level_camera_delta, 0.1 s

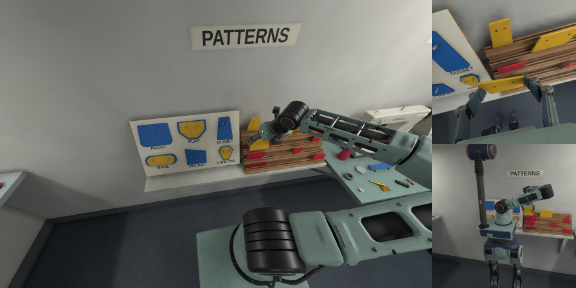R 221 518 487, -6 89 45, 99 -2 16, 98. Base. Head -10 48. Camera 772, 0 74 67, 100 0 0

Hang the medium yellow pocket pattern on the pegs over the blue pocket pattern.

R449506483496500500488 B500500500
